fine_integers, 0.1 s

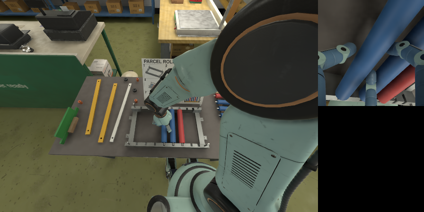R 256 177 44, -5 -20 -98, -1 -98 20, 50, tips 0 -33 147, 29 15 147, -28 16 147. Base. Head 1 60. Camera 40 212 645, 50 1 -87, 2 -100 0
25631,17718,4400,29405,-238,-668,4951,0,-3300,14688,2863,1532,14654,-2835,1647,14687,0,0,0,175,10496

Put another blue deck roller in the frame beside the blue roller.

25635,17581,4357,29411,-294,-703,5316,0,-3280,14684,3167,2202,14753,-2817,1653,14676,3,5,0,148,10489
